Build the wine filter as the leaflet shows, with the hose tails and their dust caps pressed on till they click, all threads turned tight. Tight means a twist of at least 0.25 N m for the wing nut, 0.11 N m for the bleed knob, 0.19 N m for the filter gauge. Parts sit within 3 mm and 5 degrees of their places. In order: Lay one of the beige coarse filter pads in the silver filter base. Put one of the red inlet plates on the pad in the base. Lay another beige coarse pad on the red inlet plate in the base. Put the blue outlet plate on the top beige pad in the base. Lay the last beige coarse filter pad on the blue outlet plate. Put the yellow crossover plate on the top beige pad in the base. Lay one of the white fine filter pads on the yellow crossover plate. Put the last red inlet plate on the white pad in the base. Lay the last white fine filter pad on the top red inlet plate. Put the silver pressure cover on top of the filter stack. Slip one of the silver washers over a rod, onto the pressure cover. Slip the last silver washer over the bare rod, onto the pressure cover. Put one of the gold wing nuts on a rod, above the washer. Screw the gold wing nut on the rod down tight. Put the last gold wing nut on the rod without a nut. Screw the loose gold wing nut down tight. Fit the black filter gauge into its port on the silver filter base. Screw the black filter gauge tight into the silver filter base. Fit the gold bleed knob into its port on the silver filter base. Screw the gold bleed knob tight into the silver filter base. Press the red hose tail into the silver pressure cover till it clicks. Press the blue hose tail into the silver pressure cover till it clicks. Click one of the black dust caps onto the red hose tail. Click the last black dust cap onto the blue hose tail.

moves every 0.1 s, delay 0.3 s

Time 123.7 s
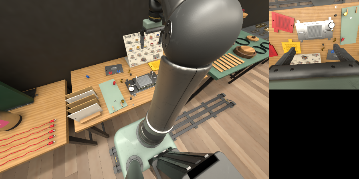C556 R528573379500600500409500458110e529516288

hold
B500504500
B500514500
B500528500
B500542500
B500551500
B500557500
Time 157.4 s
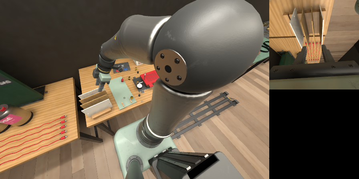C556 R450608326456586476548500412043e523514275

R501519500
hold
hold
R497515499
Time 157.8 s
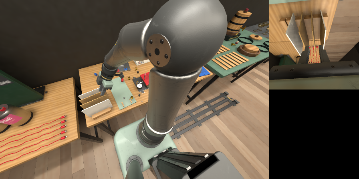C556 R450622325456586475548500412027e521515284

R494529498501500499500
R494528498
R496521497e498505520
R498515498e500504516
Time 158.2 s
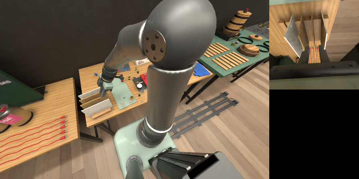C556 R449627325456587476548500412027e520516287

R499510500e499502510
hold
R499501500
hold
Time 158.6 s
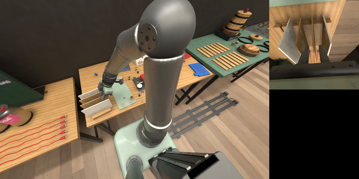C556 R448636324457587476548500412027e519518296

R500500500500500500494
hold
R500500500500500500494
hold
R500500500500500500494
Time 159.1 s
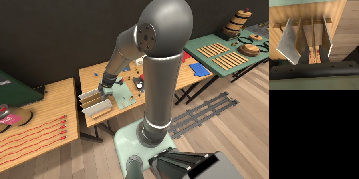C556 R448637324457587476548500412022e518518298

hold
R500500500500500500497
hold
R500500500500500500497
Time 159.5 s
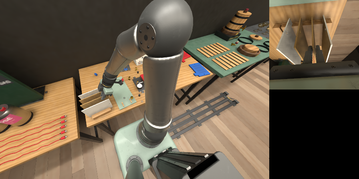C556 R448637324457587476548500412010e518518298

hold
hold
R500500500500500500504
hold
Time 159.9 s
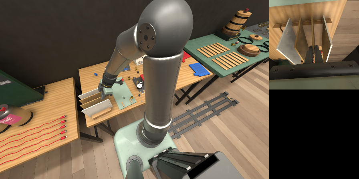C556 R448637324457587476548500412004e518518298

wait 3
R501478501
R505458502
R520459508
R535471517
R546484522
R551494524500500501500
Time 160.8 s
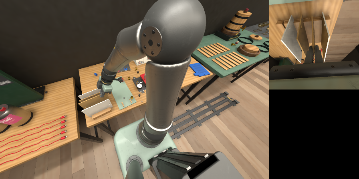C556 R448630325457587476548500412004e520516289

R552499526503500503500
R552500526506499506500
R550499526511499510500
R550499528515499513500
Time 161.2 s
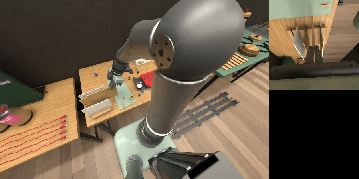C556 R467619334456587477548501412004e524515281

R550498528518498515500
R549498529520498516500
R549498529522499516500
R549497529524500516500
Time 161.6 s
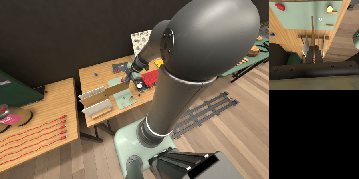C556 R487618345445583487548518414004e527515281

R550496530526501515500
R551495530527502514500
R551495529527503513500e537515533
R551496529527505512500e542519532
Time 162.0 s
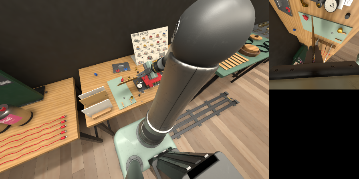C556 R509617358426567510540554426004e534516291

R551498528526506511500e544524531
R550502527524506510500
R546513524522506509500
R539525521520507507500
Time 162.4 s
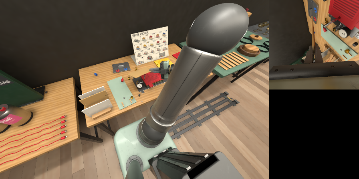C556 R535615373415537538520589459004e550523306

R526529514515506505500
R514527507510504503500
R506522503505502502500
R502517502502501501500
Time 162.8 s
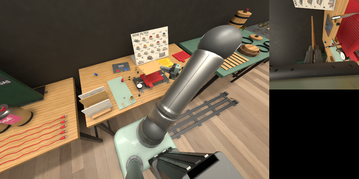C556 R555621384416509554504599490004e570538319

R499509501
hold
hold
hold
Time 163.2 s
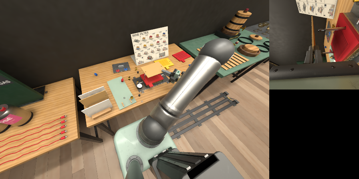C556 R559631386418500558500600500004e579549325

R500503499
R500507499500501500500
R500509500499501500500
R500510500498500500500
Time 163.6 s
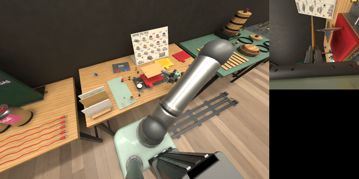C556 R559631386418500558500600500004e579549326

R500513501495500498500
R500514501492500497500
R500509500495500497500
hold
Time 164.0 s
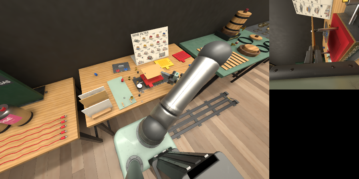C556 R559636386419502558501600498004e580551327

hold
hold
R500510500496500499500
R500519500493500498500
R499519501493500497500
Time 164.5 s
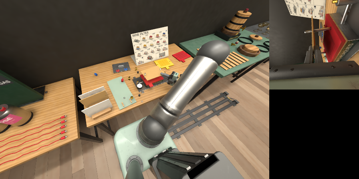C556 R559639386419508558504600492004e579551328

R499516500494500497500
R500509500
R501503500499500500521
R500500500500500500500
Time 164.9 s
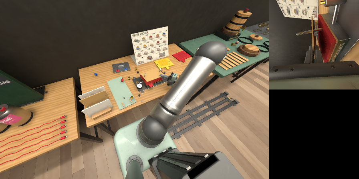C556 R559645386419515557507598484004e579553330

hold
hold
R501500499
R507500495
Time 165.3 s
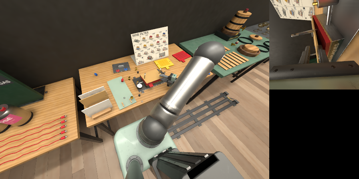C556 R559648386420518557509598481025e579554331

R513500491
R516500489
R515500489
R509500493
hold
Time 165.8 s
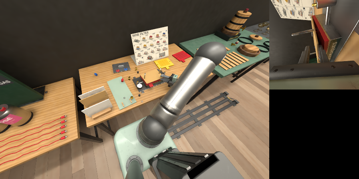C556 R562648384419518557509598481025e580554330

hold
R510486504499501499500
R522474509497502496500
R537482513492504490500
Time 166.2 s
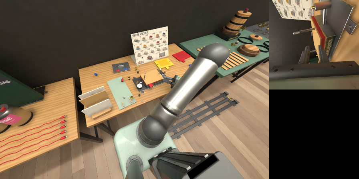C556 R566648381420518557509598481025e582554328

R549498518487507485528
R555506520483510482500
R555509519482512479500
R554510518482513478500
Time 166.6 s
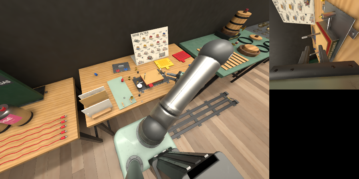C556 R573641384422524558513597477025e579549326

R553509517482514477500
R553508515482514477500
R552507514482514477500
R553507515482515477500
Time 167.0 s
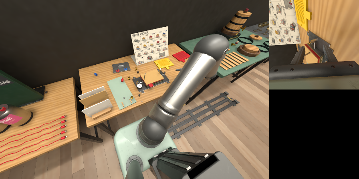C556 R600644393447563557535577448053e572546328

R553506515483515476500
R556506514484514476500
R557505515485514476500
R557506516486513477500
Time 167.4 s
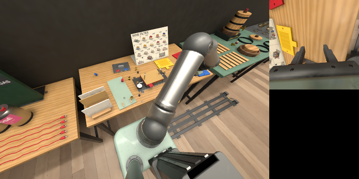C556 R620646399480587546543550425053e564549337

R552507515488511480500
R537513510492508486500
R520517506496504492500
R509512502
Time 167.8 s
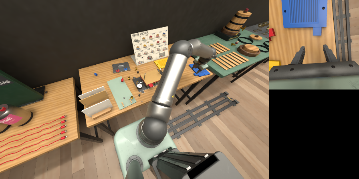C556 R645648406520595524536516408053e560565351

R503505500500501499500
hold
R500501500
R500503500
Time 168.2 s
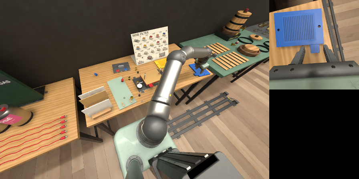C556 R659654410539591512529500404053e562579356

R498513499
R497523499499499500500
R498523499
R500518500
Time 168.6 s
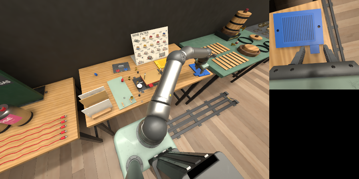C556 R660654410539591512528500404053e562580356

R501513501
R501509500
R501505499
hold
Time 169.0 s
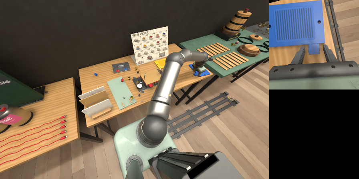C556 R659663410539591511529500404053e562584358

hold
R500501500500500500469
hold
hold
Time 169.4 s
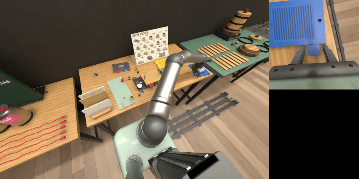C556 R659666410539591511529500404053e563585358

hold
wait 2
R498479499e498485496
R494458498499498500500
R487446497499491501500
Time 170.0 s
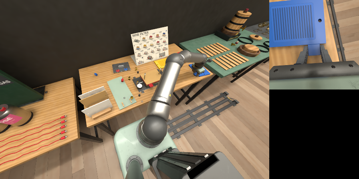C556 R659666410539591512529500404033e563585358

R479447495497484503500
R473448493497480504500
R468453491497478504500
R460463488497475504500
